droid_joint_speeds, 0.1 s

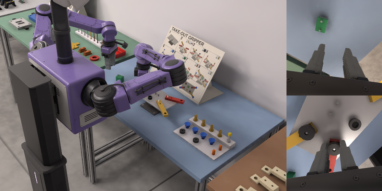R joints 104 23 74 101 -51 -93 -32, 452 -24 946, 0 0 -100, -71 -71 0, 25. L joints 126 59 53 118 75 92 -41, 444 242 971, 1 0 -100, -91 -42 0, 40. Torso joints 745. Base. Camera -562 -1171 1938, 55 62 -56, 75 -66 1

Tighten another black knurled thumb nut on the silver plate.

[0.26, -0.09, -0.28, 0.00, 0.12, 0.29, 1.77, 1.00, 0.00, 0.00, 0.00, 0.00, 0.00, 0.00, 0.00, 0.57, -0.001, 0.000, 0.000, 0.00]
